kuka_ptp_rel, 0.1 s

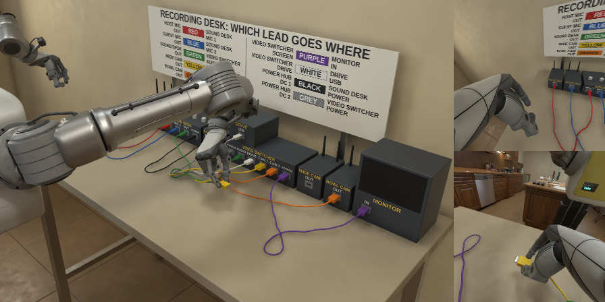R joints 96 40 -116 68 -56 103 43, 574 -243 944, 0 -42 -91, -100 1 -1, 6, tips 16 35 134, 17 67 135, 7 48 68, -11 46 60. L joints 112 118 -108 124 -105 54 -98, 495 439 1092, 27 -32 -91, -77 -64 0, 7, tips 17 -34 122, 18 -68 123, 7 -47 80, -11 -43 71. Torso joints 699. Base. Camera -236 -1012 1609, 65 61 -45, 68 -73 0

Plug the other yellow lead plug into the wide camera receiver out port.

R: PTP_REL {A1 1.43, A2 1.35, A3 -0.32, A4 2.32, A5 -3.68, A6 -0.01, A7 -4.79}
R: GRIP(0.0)
R: SET_thumb({thumb_x 0.5, thumb_y 2.9, thumb_z -1.5})
R: SET_index({index_x 0.7, index_y -2.6, index_z -1.5})
L: GRIP(6.7)
